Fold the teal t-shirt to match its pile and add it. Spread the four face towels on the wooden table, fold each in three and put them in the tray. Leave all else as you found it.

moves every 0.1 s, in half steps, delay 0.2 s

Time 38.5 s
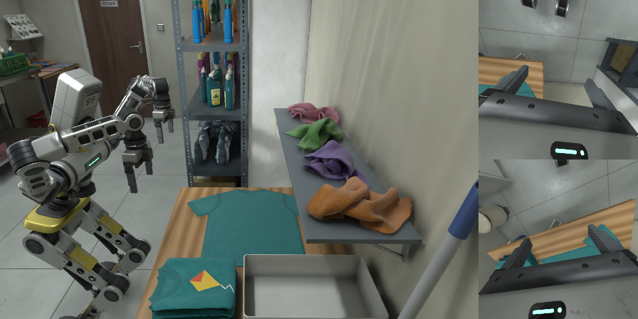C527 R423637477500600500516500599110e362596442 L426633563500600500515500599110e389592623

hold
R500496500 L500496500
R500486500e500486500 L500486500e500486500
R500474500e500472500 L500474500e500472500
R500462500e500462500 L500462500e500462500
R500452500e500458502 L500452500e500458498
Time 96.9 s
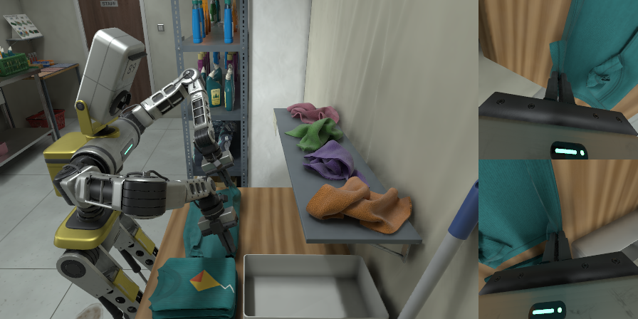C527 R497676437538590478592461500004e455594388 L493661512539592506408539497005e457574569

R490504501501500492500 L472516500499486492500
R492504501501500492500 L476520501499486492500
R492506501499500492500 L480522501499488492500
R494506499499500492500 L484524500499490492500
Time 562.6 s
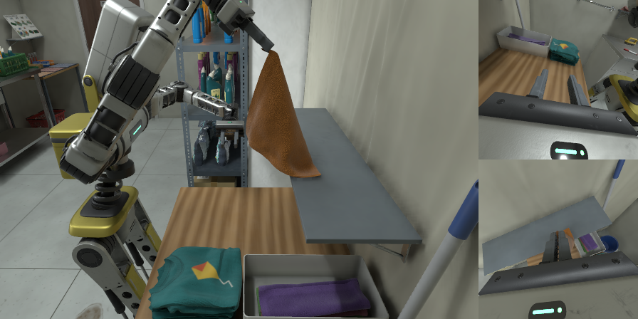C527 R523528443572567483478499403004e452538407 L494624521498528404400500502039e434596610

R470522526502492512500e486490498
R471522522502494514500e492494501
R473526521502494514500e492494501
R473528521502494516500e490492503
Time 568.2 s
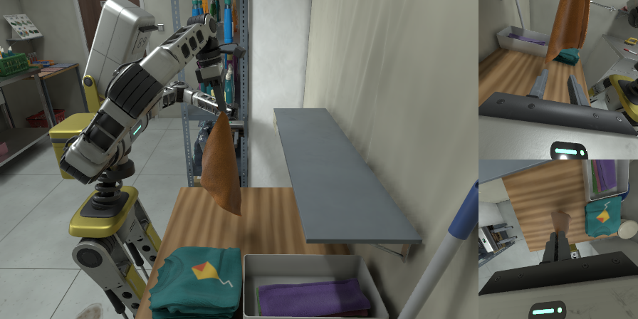C527 R493572466521598499498500400004e454542403 L494624521498528404400500502039e434596610

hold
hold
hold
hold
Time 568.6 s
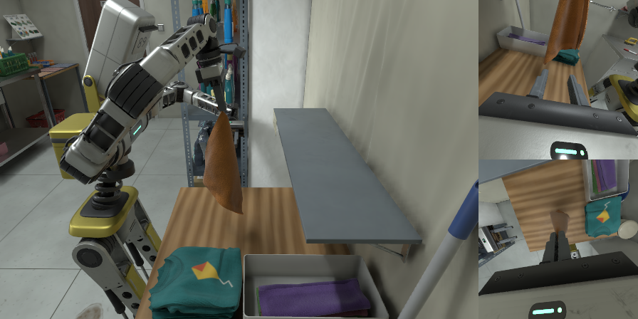C527 R493572466521598499498500400004e454542403 L494624521498528404400500502039e434596610

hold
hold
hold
L493500491498500502500
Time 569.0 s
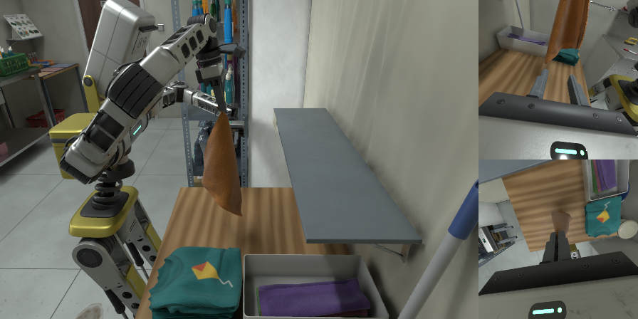C527 R493572466521598499498500400004e454542403 L494624521498528404400500502039e434596610

L486502482496498501500
L481502475496498499500
L476502469496498499497
L471504462494498499500
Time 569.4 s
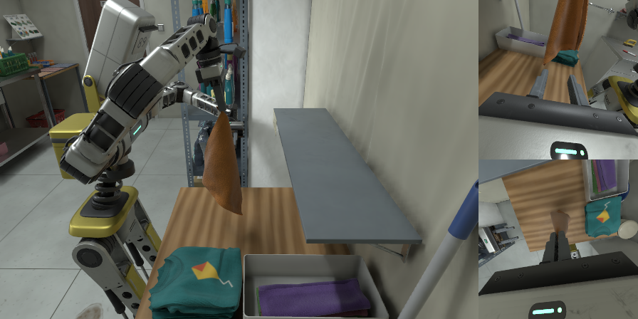C527 R493572466521598499498500400004e454542403 L493625519498526404400499502039e434596610

L467504459492498499500
L467504457492498501500
L467504457494498501496
L467504457494498499500
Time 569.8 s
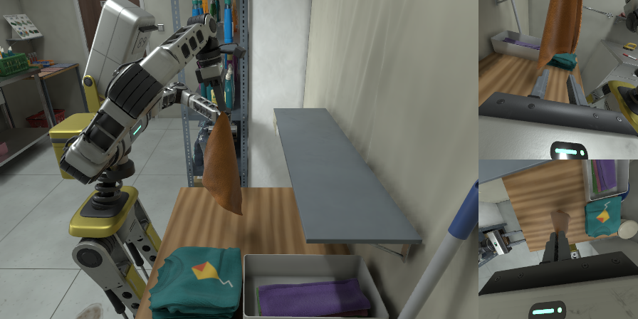C527 R493572466521598499498500400004e454542403 L486625511500522402400500500036e433597610

L467504457494496499500
L469504460494498501500
L474504466494498499500
L479502473496498499500
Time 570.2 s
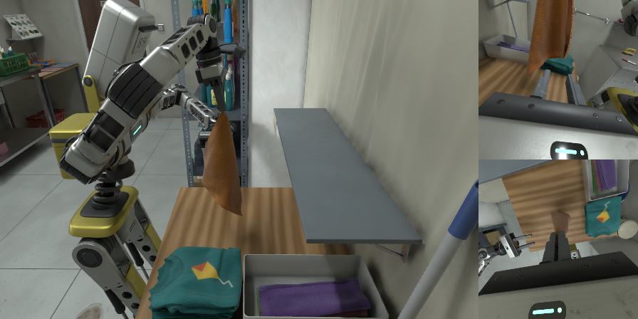C527 R493572466521598499498500400004e454542403 L479626502502517402400500498032e433599610

L484502480
L491500489498500500500
hold
L500500500
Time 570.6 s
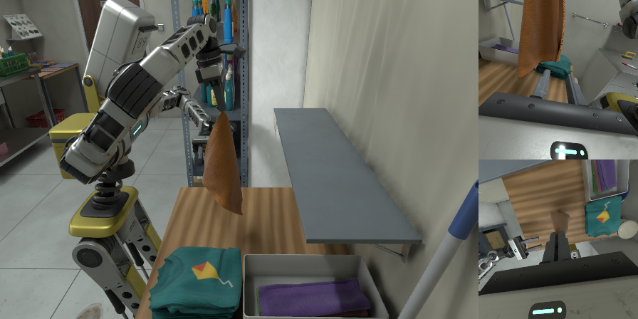C527 R493572466521598499498500400004e454542403 L475627496503515401400500497032e435601609

hold
L500500498500500500497
L501500494
L502498486
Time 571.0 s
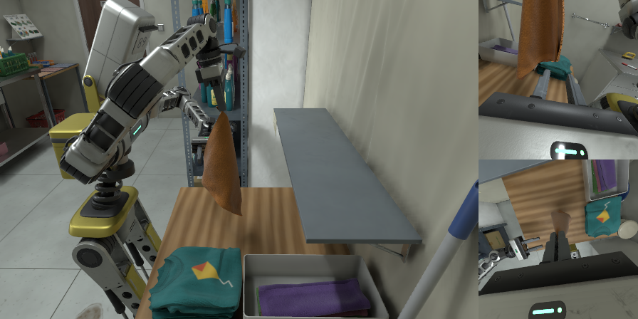C527 R493572466521598499498500400004e454542403 L474627495503514401400500497032e435602609

L501498476e526498489
L502496468500500500496
L505496464
L502498466
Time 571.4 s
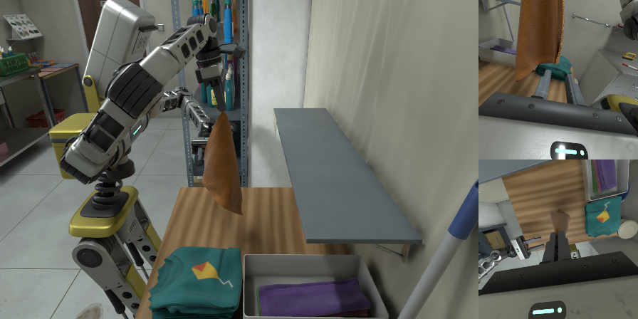C527 R493572466521598499498500400004e454542403 L474627492503514401400500497029e438602608

L501498474
L500498482
L501500490
hold
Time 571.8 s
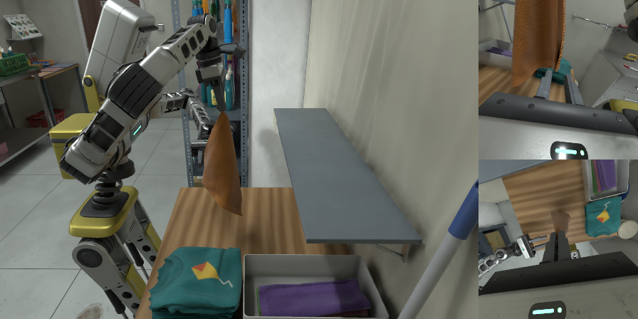C527 R493572466521598499498500400004e454542403 L475626485503514401400500497025e445603604

hold
hold
hold
hold
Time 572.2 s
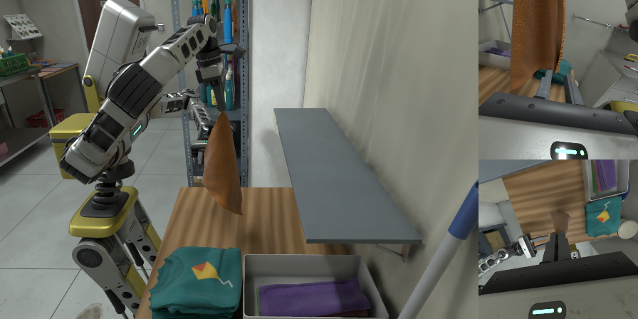C527 R493572466521598499498500400004e454542403 L475626484503514401400500497025e446603603

L501498494
L500498488
L499498480
L497496475
L499496474
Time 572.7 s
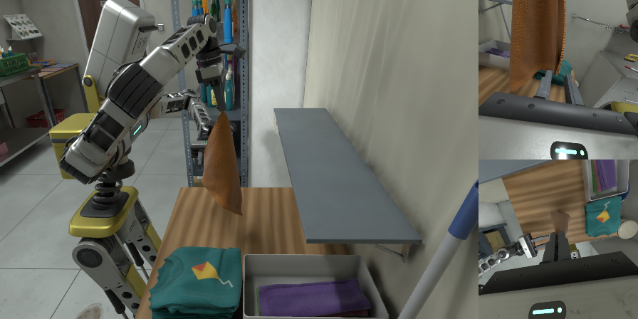C527 R493572466521598499498500400004e454542403 L475626483503514401400500497025e447603603

L499496474
L501496478
L502498484500500500488
L503500492
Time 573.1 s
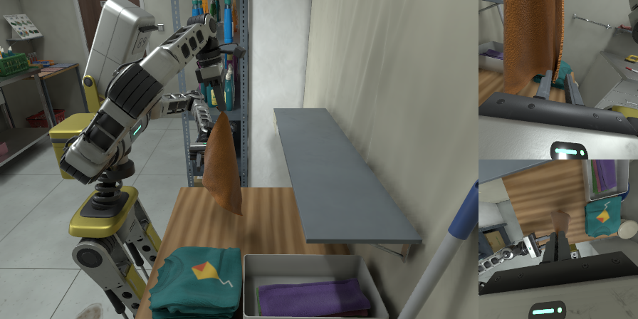C527 R493572466521598499498500400004e454542403 L475625476503514401400500497025e453604599

L506500499500500500486
hold
hold
hold
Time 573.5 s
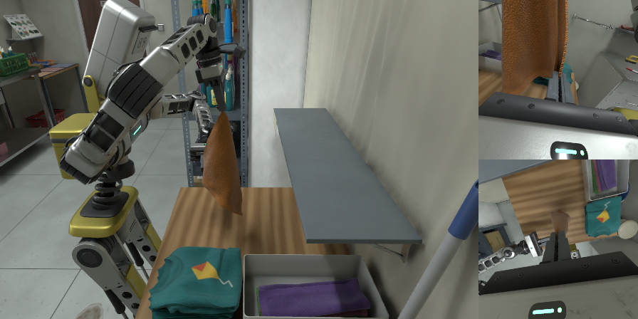C527 R493572466521598499498500400004e454542403 L476625475503514401400500497003e455604598

L502500500
hold
hold
hold
